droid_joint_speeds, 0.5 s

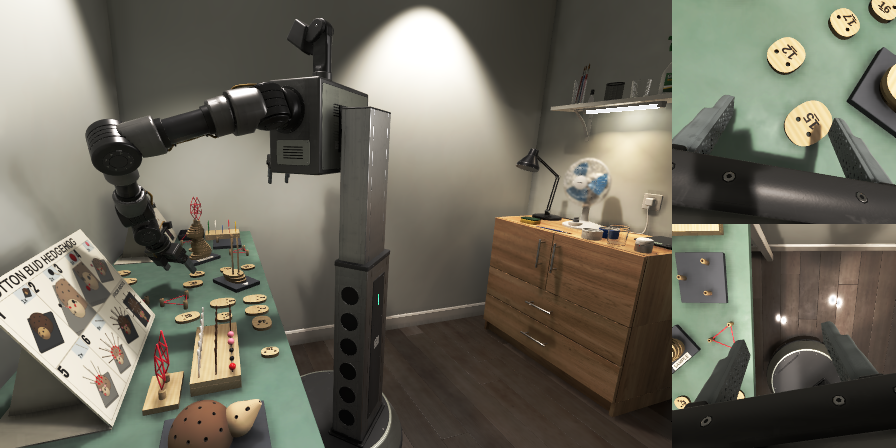R joints 115 34 -124 134 -71 -9 36, 443 -282 321, 22 -13 -97, -52 -86 0, 72. L joints 67 54 -120 93 -13 10 -132, 448 281 64, 13 -60 -79, -97 -22 0, 94. Torso joints 877. Base. Camera -544 1041 480, 45 -87 -22, -89 -46 2

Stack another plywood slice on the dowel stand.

[0.00, 0.00, 0.00, 0.00, 0.00, 0.00, 0.00, 0.35, -0.11, -0.15, 0.26, -0.65, 0.07, 0.17, 0.46, 0.15, 0.000, 0.000, 0.000, 0.000]
